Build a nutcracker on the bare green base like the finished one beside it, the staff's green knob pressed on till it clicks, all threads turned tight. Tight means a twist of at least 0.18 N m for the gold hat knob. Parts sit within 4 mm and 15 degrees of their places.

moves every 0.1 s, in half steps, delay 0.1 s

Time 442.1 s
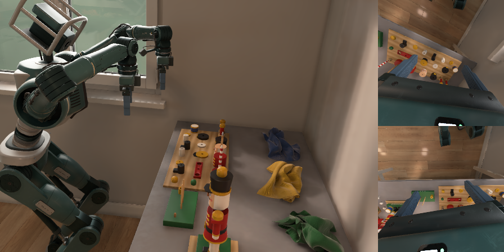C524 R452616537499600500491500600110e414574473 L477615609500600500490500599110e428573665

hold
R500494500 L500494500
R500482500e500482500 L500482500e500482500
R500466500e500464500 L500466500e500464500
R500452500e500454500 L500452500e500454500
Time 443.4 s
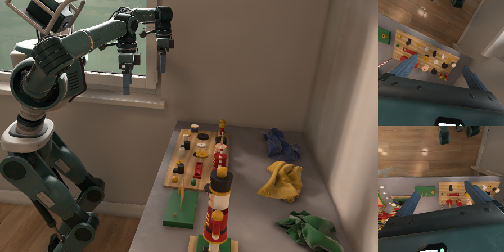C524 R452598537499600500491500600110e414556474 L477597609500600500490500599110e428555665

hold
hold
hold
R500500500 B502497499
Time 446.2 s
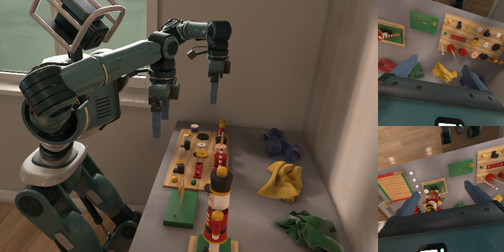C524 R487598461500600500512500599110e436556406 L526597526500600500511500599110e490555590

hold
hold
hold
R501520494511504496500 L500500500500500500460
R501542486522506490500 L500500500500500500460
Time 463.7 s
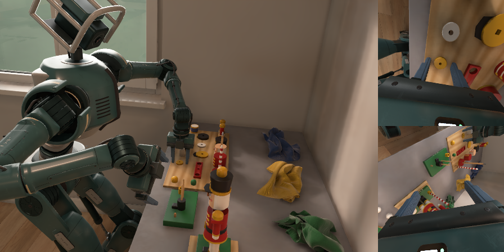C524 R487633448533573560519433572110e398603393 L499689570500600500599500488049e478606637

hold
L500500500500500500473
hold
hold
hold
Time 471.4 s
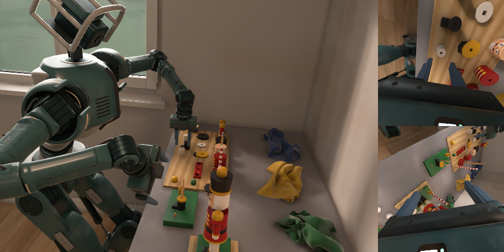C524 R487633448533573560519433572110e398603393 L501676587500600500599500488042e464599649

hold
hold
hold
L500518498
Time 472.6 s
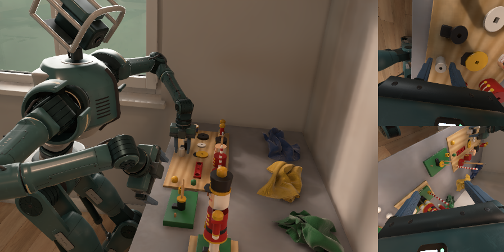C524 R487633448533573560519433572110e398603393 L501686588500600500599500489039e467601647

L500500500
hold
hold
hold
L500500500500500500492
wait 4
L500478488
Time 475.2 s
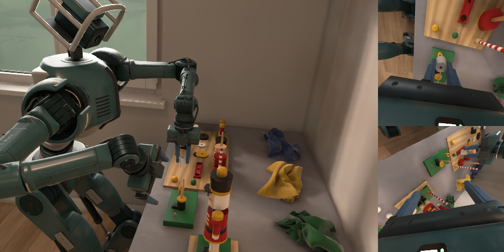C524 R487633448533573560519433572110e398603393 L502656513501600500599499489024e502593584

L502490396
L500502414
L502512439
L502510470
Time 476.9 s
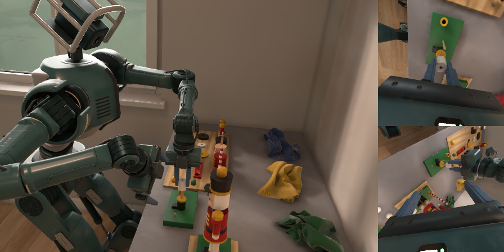C524 R487633448533573560519433572110e398603393 L503664490501600500599499489024e500598565

L500536500
L500520500
hold
hold
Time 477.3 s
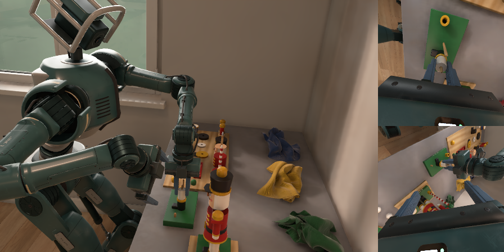C524 R487633448533573560519433572110e398603393 L503672490501600500599499489024e499602564

L500500500
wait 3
L500500500500500500512
hold
hold
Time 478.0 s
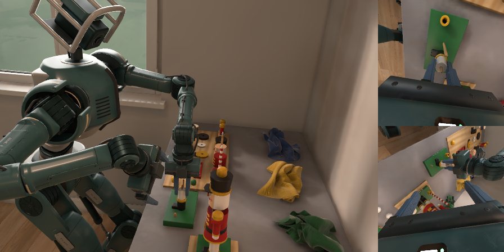C524 R487633448533573560519433572110e398603393 L503672490501600500599499489033e499602564

hold
hold
hold
L503496525
L506492554
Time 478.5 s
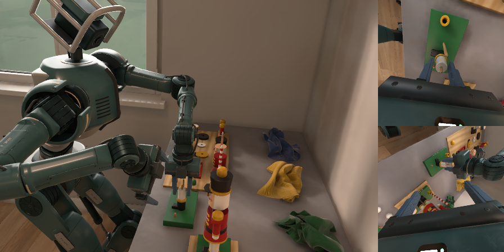C524 R487633448533573560519433571110e398603393 L503672492501600500599499489036e500602566

L508486583500502502500
L507486599
L507488607e504480605
L507490609500500500510
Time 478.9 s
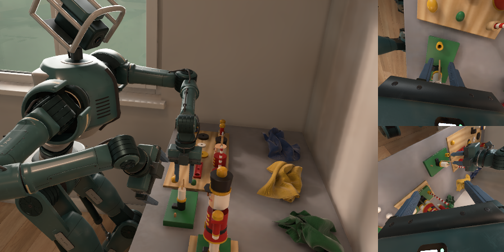C524 R487633448533573560519433571110e398603393 L504669512500600499599499488036e502599586

L505492609
L505496609502502500500
L505500609
L503500609e464492601
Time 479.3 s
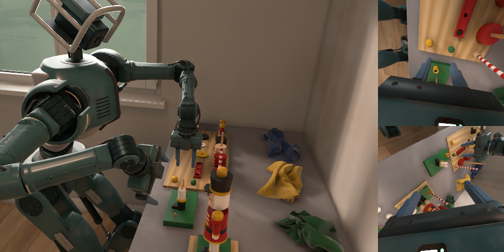C524 R487633448533573560519433571110e398603393 L505668535501600499599499487046e497598609

L503502609e456490597
L505502607e451488592
L505504607502502502500
L503504609
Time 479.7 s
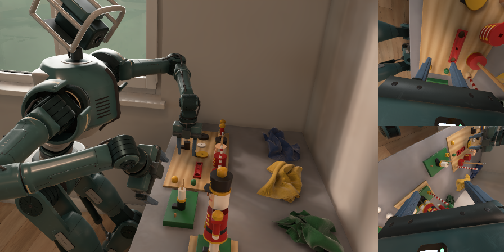C524 R487633448533573560519433571110e398603393 L506668555500600499599500487046e490596624

L503506609
L503508609
L503510609
L503514609
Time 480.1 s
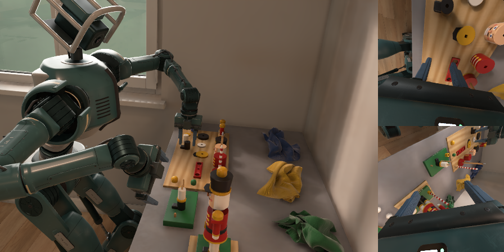C524 R487633448533573560519433571110e398603393 L506669578499600500599500486046e475596641

L502520604502502500500e430498547
L503526600
L503530578
L501530555
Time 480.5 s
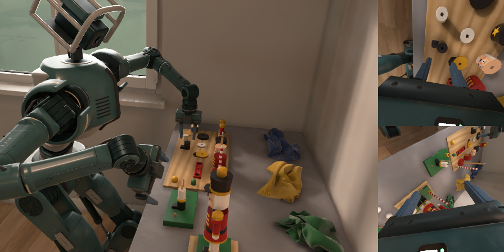C524 R487633448533573560519433572110e398603393 L507675602499600500599501485046e457597653

L501518527
L500506508
hold
hold
L500516498
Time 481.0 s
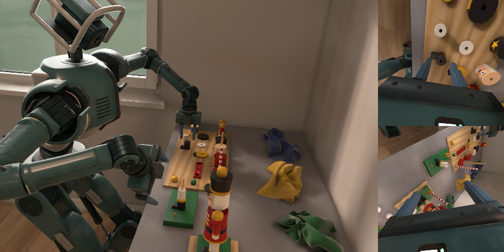C524 R487633448533573560519433572110e398603393 L507677605499600500599501485046e455597654

L502534498500498500500
L502538498500496500500
L500532500
L500518500
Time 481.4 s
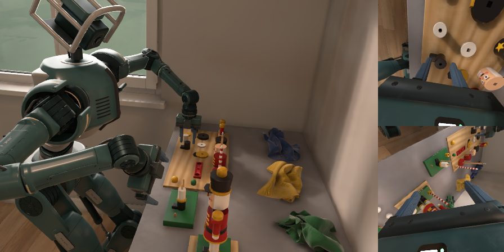C524 R487633448533573560519433572110e398603393 L507683605499600500599501487046e458599653

L500506500
hold
L500500500498500500473
hold
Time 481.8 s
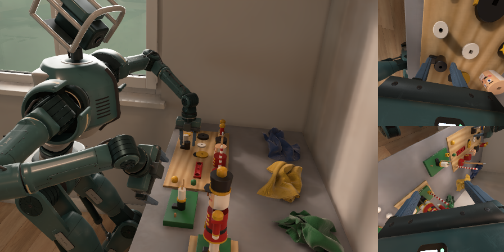C524 R487633448533573560519433572110e398603393 L507685605499600500599501487046e458599652

hold
hold
hold
hold
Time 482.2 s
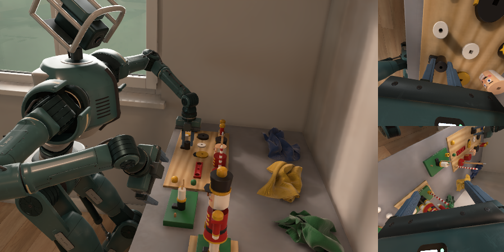C524 R487633448533573560519433572110e398603393 L507685605499600499599501487027e458599653

L500500500500500500492
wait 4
L498478487
L500456471
L499448445
L497450420e545486476
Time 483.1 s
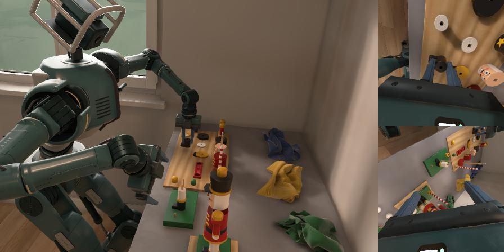C524 R487633448533573560519433572110e398603393 L507679601500600500599500487027e458599653

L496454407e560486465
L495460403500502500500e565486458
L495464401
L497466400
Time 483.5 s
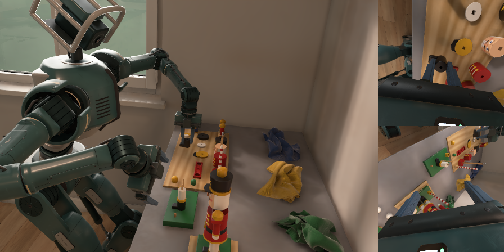C524 R487633448533573560519433572110e398603393 L506670581500600500599500486027e469596646

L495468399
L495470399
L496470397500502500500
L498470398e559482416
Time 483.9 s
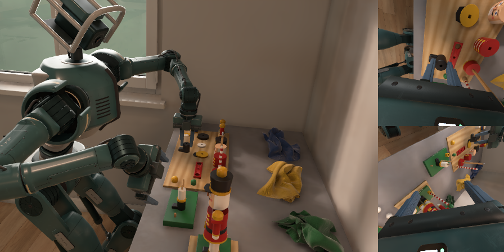C524 R487633448533573560519433572110e398603393 L505662557500600500599500486027e487594628

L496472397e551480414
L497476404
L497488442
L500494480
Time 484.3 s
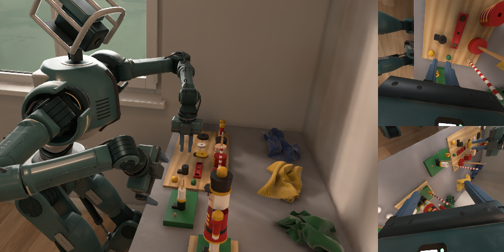C524 R487633448533573560519433571110e398604393 L505658539500600500599500485019e495591614

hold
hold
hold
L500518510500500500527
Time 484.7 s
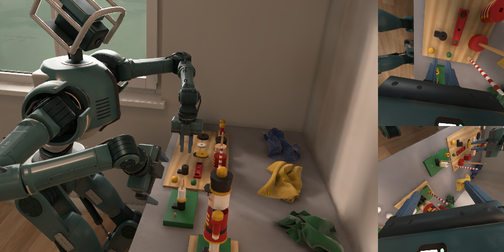C524 R487633448533573560519433572110e398604393 L505657538500600500599500485019e496591612

L500540520
L500556529
L501560535
L502552539500498500500
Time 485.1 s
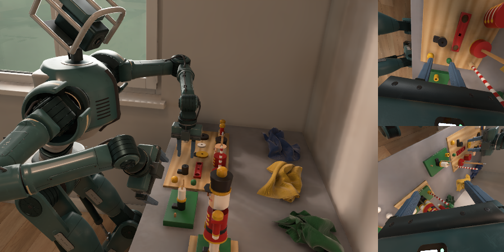C524 R487633448533573560519433572110e398604393 L505666543500600500599500485044e495595615

L502544539
L502540531
L502536523
L502522513
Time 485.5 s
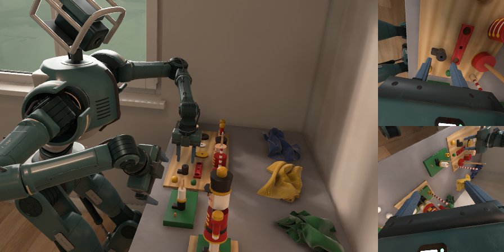C524 R487633448533573560519433572110e398604393 L505676550500600500599500486046e492600621

hold
hold
hold
L500516500500502500500
L498532502e504506493
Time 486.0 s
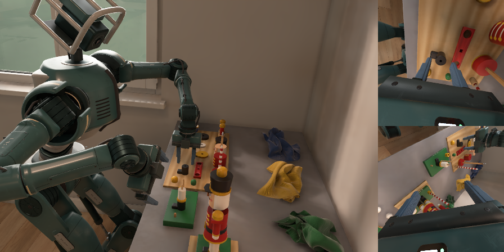C524 R487633448533573560519433572110e398604393 L505678551500600500599500486046e491601622

L498538502500502500500e504510491
L500528500500502500500e501516494
L500518500500502500500e501510496
Le500502500
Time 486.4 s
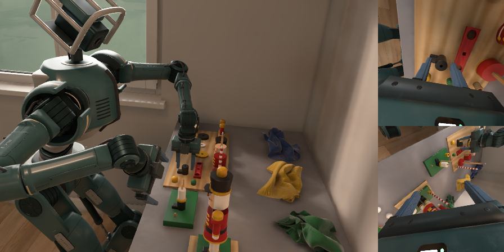C524 R487633448533573560519433572110e399604393 L505685551499600500599501484046e492604620

hold
L500498500500500500473
hold
hold
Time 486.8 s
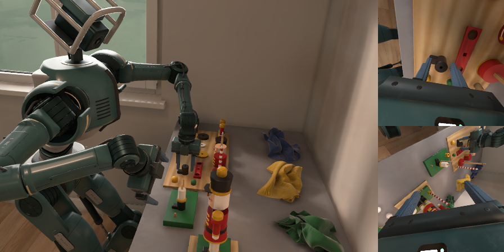C524 R487633448533573560519433572110e398604393 L505685551500600500599500484036e492604620

hold
hold
hold
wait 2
L499478494
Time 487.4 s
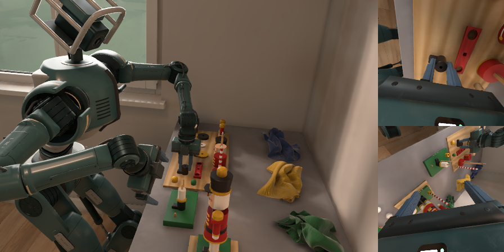C524 R487633448533573560519433572110e398604393 L505685551500600500599500484027e492604620

L499456484
L499440461
L497436440
L497438424
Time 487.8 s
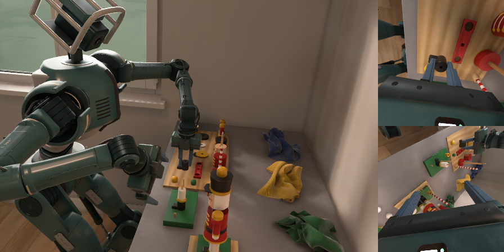C524 R487633448533573560519433572110e398604393 L505675546500600500599500484027e493601618

L498442418
Re500500500 L498446416e525474423
L497450414e521474423
Re500500500 L497456412500502500500e517478416
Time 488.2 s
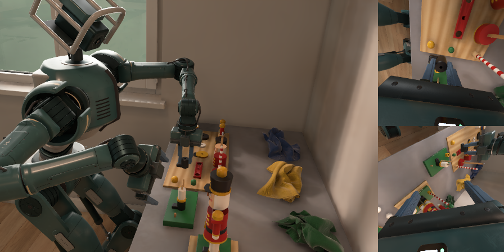C524 R487633448533573560519433572110e399604393 L505663528500600501599500484027e499595604

L497460410e511480412
L496468407
L495472409
L496488426
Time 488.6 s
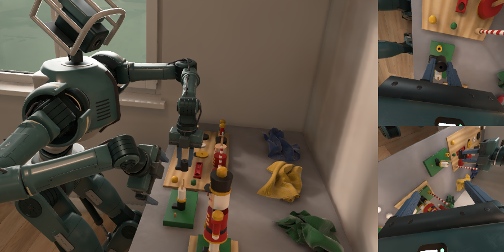C524 R487633448533573560519433571110e399605393 L504655509499600501599501483027e502591585

L498500447
L500504471
hold
hold
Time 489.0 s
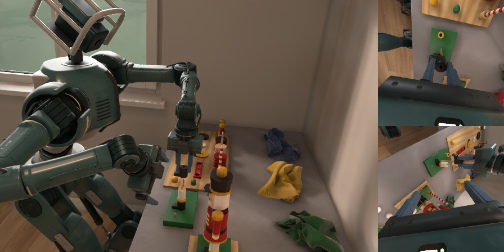C524 R487633448533573560519433572110e399605393 L504655499500600501599500483027e501592573

hold
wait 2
L502504500500498500500
L502508500
L502510500500496500500
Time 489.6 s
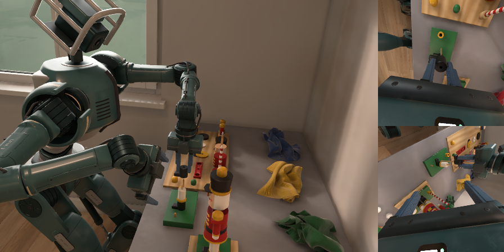C524 R487633448533573560519433572110e399605393 L504655499500600500599500484027e501592574

L500508498
L500510498
L500510500
L500512502
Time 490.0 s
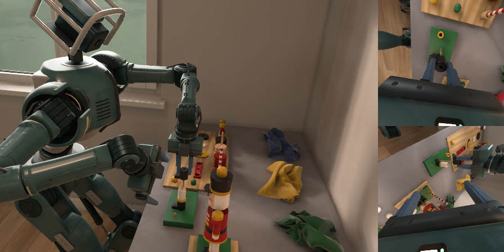C524 R487633448533573560519433572110e399605393 L504657499500600501599500486027e501594573

L500512500
L500512500
L500510500
L500506500
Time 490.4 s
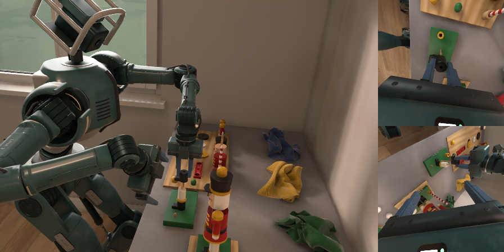C524 R487633448533573560519433572110e399605393 L504659499500600501599500486027e501595573

hold
hold
Re498486502 L500518500e500502500
L500536500
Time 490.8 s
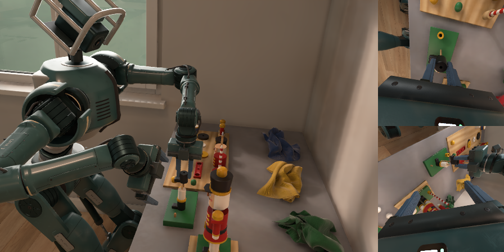C524 R487633448533573560519433572110e399604393 L504661499500600500599500485027e501595573

L500554500
L500564500
L500566498
L500564500
